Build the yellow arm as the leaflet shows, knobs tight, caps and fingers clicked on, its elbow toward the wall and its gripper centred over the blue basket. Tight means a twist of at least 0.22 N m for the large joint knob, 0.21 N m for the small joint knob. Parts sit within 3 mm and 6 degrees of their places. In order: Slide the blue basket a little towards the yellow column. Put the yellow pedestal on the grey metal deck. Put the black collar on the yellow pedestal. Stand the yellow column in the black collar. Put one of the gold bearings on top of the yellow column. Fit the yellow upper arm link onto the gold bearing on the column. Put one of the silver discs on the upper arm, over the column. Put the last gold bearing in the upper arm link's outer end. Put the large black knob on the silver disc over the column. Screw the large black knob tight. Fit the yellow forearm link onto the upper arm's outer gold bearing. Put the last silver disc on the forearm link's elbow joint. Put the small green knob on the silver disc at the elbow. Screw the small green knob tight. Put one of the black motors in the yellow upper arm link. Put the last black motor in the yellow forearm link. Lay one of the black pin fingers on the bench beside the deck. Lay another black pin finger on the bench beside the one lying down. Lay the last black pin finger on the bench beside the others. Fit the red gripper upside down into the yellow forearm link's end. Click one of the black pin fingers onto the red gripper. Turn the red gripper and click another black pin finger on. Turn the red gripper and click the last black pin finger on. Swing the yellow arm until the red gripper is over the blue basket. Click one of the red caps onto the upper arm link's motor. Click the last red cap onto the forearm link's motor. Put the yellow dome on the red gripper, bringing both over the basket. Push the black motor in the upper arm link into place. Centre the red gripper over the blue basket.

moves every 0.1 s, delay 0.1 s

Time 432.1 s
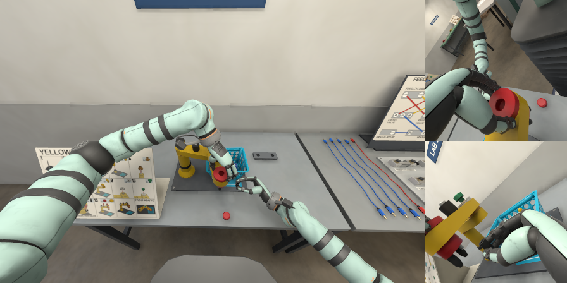C544 R526625317400498502502503600007t512528605i521547606m506548605e604618231 L508601315500600500419500559046t513489604i520431606m506431605e426572307 E502540

R475499499 L500500499500518500500t501473494
R486498499 L500499499500515500500
L500499499500510500500
L500499499500505500500
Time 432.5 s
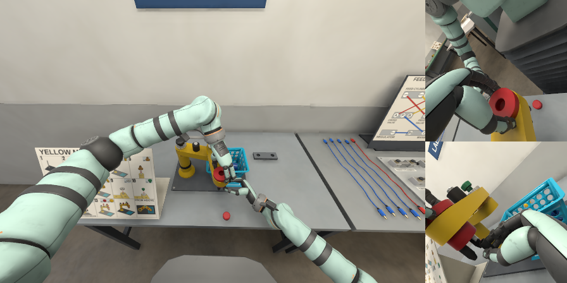C544 R514625316400496502502503600007t512528605i521547606m506548605e600620234 L508601315500600500441500581046t513490604i520431606m506431605e432570308 E502540

hold
hold
R499497498499500501500
R498496498
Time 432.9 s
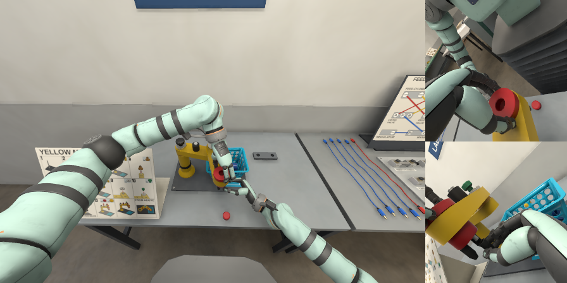C544 R514625316400496502502503600007t512528605i521547606m506548605e600620234 L509601315500600500445500583046t513490604i520431606m506431605e433570309 E502540

R499495498499500501500
R499494498499500501500
R499494498
R500494499
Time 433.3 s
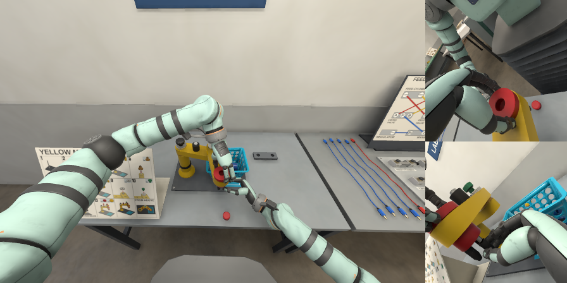C544 R513623315400495502502505600007t512528605i521547606m506548605e601620234 L509601315500600500445500583046t513490604i520431606m506431605e433570309 E502540

hold
hold
hold
R499496499t504520493i497489496m499491496
R499493499t504521491i497489495m499490495
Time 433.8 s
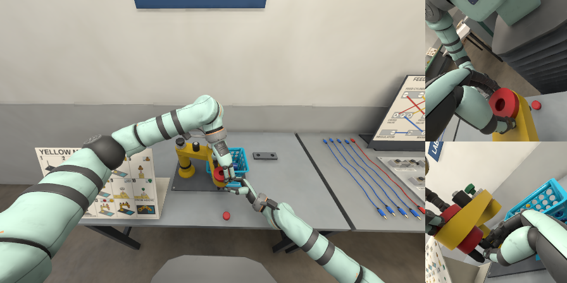C544 R513622315400494502502505600007t512528605i521547606m506548605e602619235 L509601315500600500445500583046t513490604i520431606m506431605e433570309 E502540

R499492499
R499491499i498488495 L499500499
R499491499
R499492499
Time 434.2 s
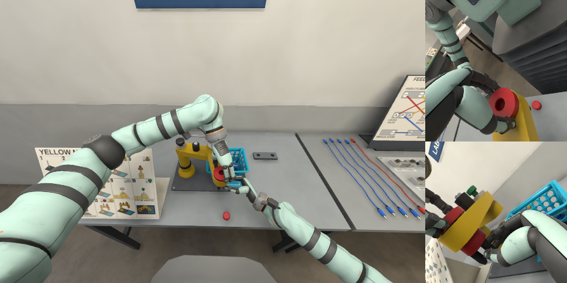C544 R513620315400495502502505600006t511529604i520547606m505548605e604617236 L509601315500600500445500583046t513490604i520431606m506431605e433569309 E502540

R498496499t507521492i497490496
R498500499
R498502499
R499503499
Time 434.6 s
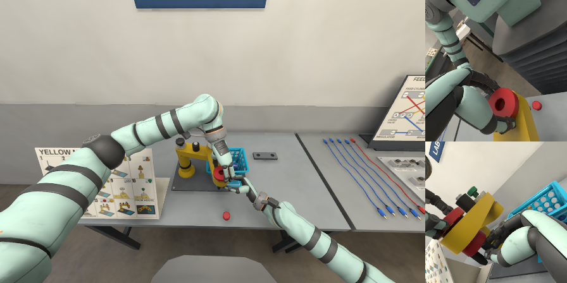C544 R513620315400495502502505600006t510529604i520547606m505548605e604617237 L508600315500600500445500583046t513490604i520431606m506431605e432569309 E502540

hold
hold
R499499499
hold
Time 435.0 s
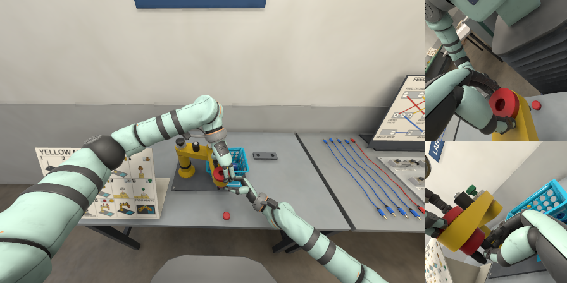C544 R513621315400494502502505600006t511528604i520547606m505548605e603618236 L508601315500600500445500583046t513490604i520431606m506431605e433570309 E502540

hold
R499499499499500500500
R499500499498500500500
hold
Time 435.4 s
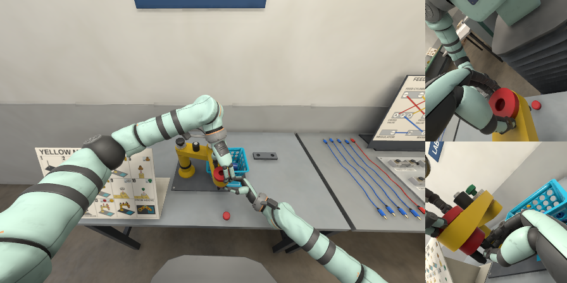C544 R513621315400494502502506600006t512528604i520547606m505548605e603618236 L508601315500600500445500583046t513490604i520431606m506431605e433570309 E502540

R500499499498499500500
R500497499
R499495499
R499493499
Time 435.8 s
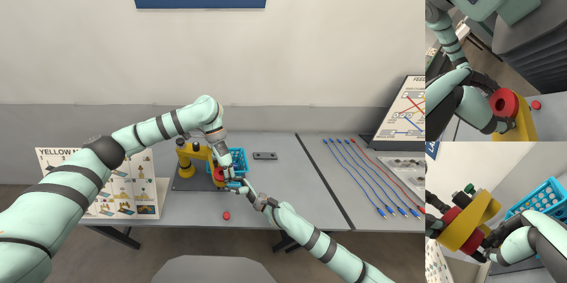C544 R513621315400494502501509600006t512528604i520547606m505547605e605617237 L508601315500600500445500583046t513490604i520431606m506431605e433570309 E502540

R499491499
R499490499
R499490499
R498495499
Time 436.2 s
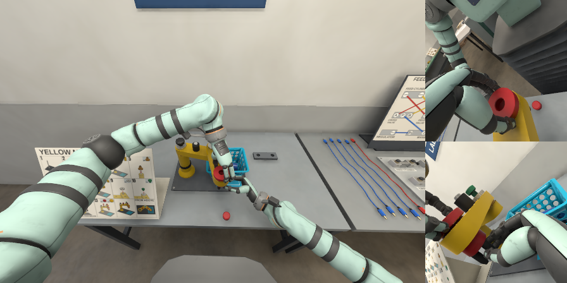C544 R514619315400495502501509600006t511529604i519547606m505548605e607615239 L508600315500600500445500583046t513490604i520431606m506431605e432569309 E502540

R497501499t508521492i498488495m499489495
R498503498
R498503499
R499502499
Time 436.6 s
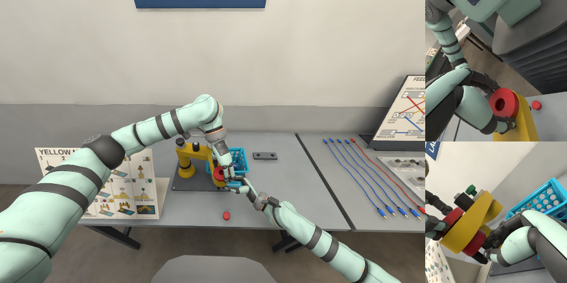C544 R513620315400494502501509600006t511529604i520547606m505548605e606616238 L508601315500600500445500583046t513490604i520431605m506431605e432569309 E502540

hold
hold
Rt505516495i499492497m500493497
Rt502506499i500497499m500498499
Rt500499500i500501500m500501500
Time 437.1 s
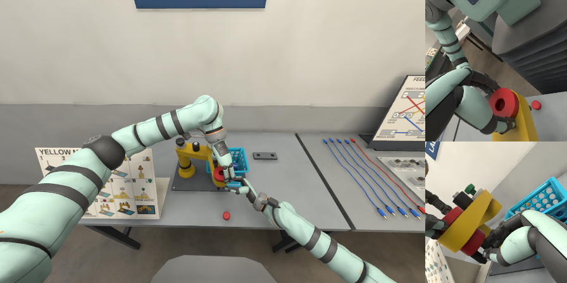C544 R513621315400494502501508600007t512528604i521547606m505548605e605617237 L508601315500600500445500583046t513490604i520431606m506431605e433570309 E502540

Ri499501500m500501500
Rt500498500i499502500m500502500
Rt500498500i499502500m500502500
Rt500495499i500507499m500506499
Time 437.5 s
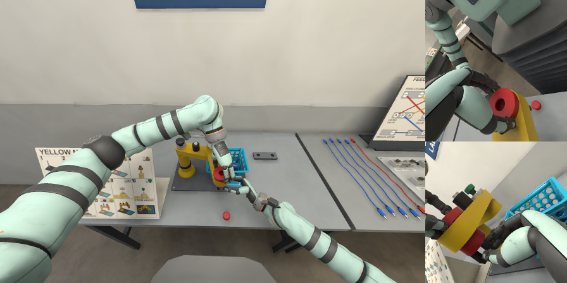C544 R513621315400494502501509600011t512526605i520550606m505550606e605617237 L508601315500600500445500583046t513490604i520431606m506431605e433570309 E502540

Rt501497500m500505500
Rt501499500i500504500
Ri500501500
hold
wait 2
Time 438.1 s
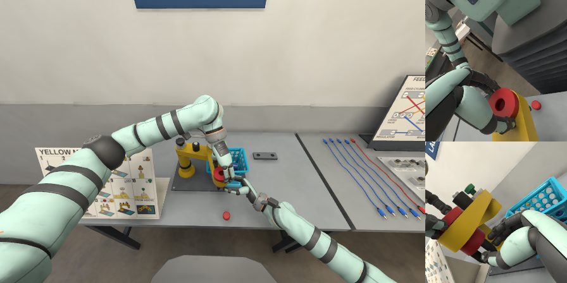C544 R513621315400494502501509600019t513523604i520555605m505555605e605617237 L508601315500600500445500583046t513490604i520431606m506431605e433570309 E502540

hold
R501498500
R511498499
R521499498 L500499501
R524499498 L503499509500496500500
R523498499 L506500520500491500500
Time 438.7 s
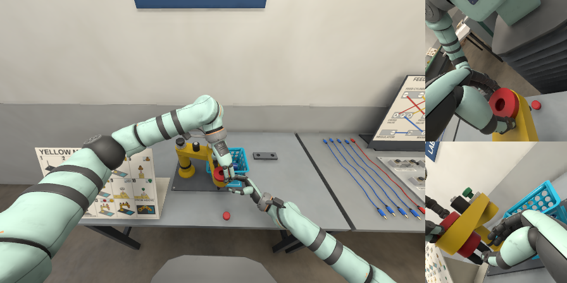C544 R518621315400494502501509600019t513523604i520555605m505555606e607616234 L509601315500600500445500583046t513489604i520431606m506431605e433570309 E502540

R520495500e509493493 L508500528500489500500
R518491500 L508500532501488499500t501473494i499514498m499517495
R519489500 L508500533501487499500
R519488499 L508500532501487500500
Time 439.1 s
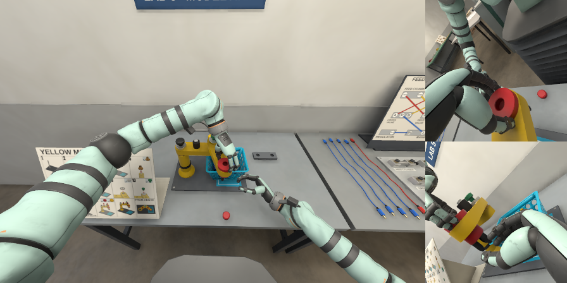C544 R528619315400494502501509600019t513523604i520555605m505555606e610613231 L512601326500600500433500574046t512489604i520431606m506430606e437568310 E502540

R517489499 L508500531501487500500
R514491499 L508500531501487500500
R507494500 L508500532501487499500
L508500531501488499500
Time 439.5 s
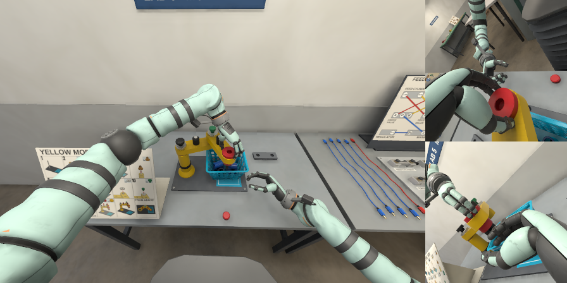C544 R536615315400494502501509600019t513523604i520555605m505555606e615609228 L517601340499600499420500560045t512489604i521431605m505430605e445566311 E502540

L507500527501489500500
R499499499 L506500522501491500500
L503500513501495499500
L500500503501498499500
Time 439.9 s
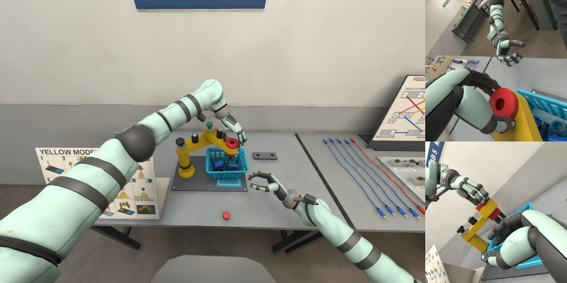C544 R537615315400494502501509600019t513523604i520555605m505555606e615609227 L521601352499600499411500546045t513489604i521431605m505430605e455562310 E502540

hold
hold
L499499499500500500500
hold
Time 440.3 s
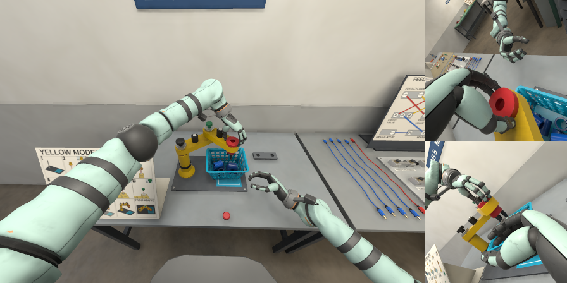C544 R537615315400494502501509600019t513523604i520555605m505555606e615609227 L521601353500600500410500544045t513489604i521431605m505431605e456562310 E502540

hold
hold
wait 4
R498499499 Lt501474495i497513499
R495501496500498496500t500494500i500506500m501506500 Lt500487499i499506500m500508499
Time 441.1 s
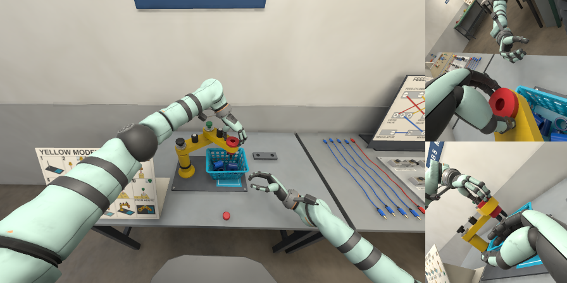C544 R537615315400494502501509600019t513523604i520555605m505555606e615609227 L521601353499600500410500544045t513489604i521431605m505431605e456562310 E502540

R491504493500495492500t500488500i500512500m501512500 Lt500499500i501500500m500499500
R489506494501492489500t500488500i500512500m500512500 L498500500t500501500i501499500
R490507495502490486500 Lt500501500i500498500m500498500
R491507496502489485500 Lt500502500i500498500m500498500
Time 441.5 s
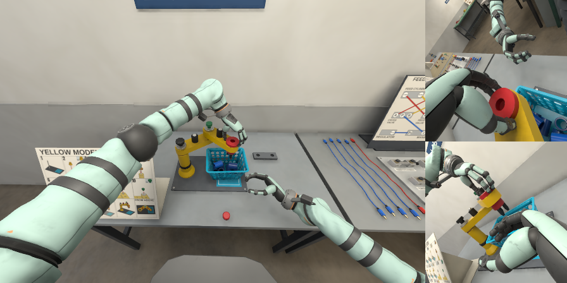C544 R534617313400505495495508600039t513514605i520565605m506565606e619604232 L521601353499600500410500544049t513491604i521429606m505429605e456562310 E502540

R492506496503489485500 L499497499t500503500i500497500m500497500
R493506496504489485500 L499484499t500511500i499491500m500492500
R493506496504489485500 L496471498i499493500m500494500
R493505496504489485500 L483469494500498499500t500505500i499497500m500498500
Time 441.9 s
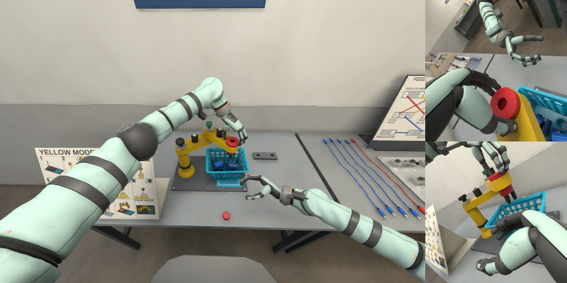C544 R530622310406527480481506598045t513510604i520568605m505568606e625593244 L521598353499600500410500544057t513495605i521425606m505425605e456560310 E502540

R493504496505489485500 L469473490500494499500i500501500
R492504496505490485500 L457482487500489500500
R492505496506490486500 L451491485500485500500t500499500i500501500
R492505496507489486500 L453496485499483500500
